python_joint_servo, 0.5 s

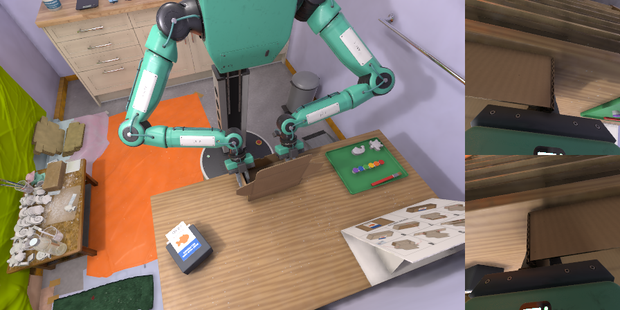R joints 32 39 -75 117 9 -76 76, 484 -117 29, 54 3 -84, -3 100 1, 21. L joints 56 31 -104 113 17 -80 99, 482 103 25, 53 1 -85, -2 100 0, 9. Torso joints 783. Base. Camera 874 -264 896, -52 14 -84, 30 95 -3
right.servo_j([0.557, 0.683, -1.308, 2.035, 0.156, -1.328, 1.325])
right.gripper.move(0.021)
left.servo_j([0.986, 0.541, -1.808, 1.980, 0.304, -1.397, 1.727])
left.gripper.move(0.009)
torso.move(0.783)
base.move(0.000, 0.000, 0.000)

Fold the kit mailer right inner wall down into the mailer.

right.servo_j([0.559, 0.685, -1.308, 2.026, 0.160, -1.336, 1.320])
right.gripper.move(0.000)
left.servo_j([0.977, 0.543, -1.820, 1.970, 0.264, -1.400, 1.742])
left.gripper.move(0.000)
